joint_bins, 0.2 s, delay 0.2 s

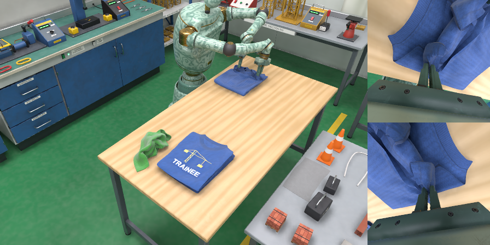R joints 100 -3 -93 57 125 -123 -51, 576 -17 853, -2 -27 -96, 43 87 -25, 7. L joints 114 24 -110 118 110 -65 124, 407 11 852, -2 -27 -96, 24 -94 26, 5. Torso joints 222. Base. Camera 1237 -1895 2033, -44 62 -65, 82 57 -1

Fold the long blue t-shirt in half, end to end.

128 128 128 128 128 128 128 16 128 128 128 128 129 128 129 16 128 128 128 128
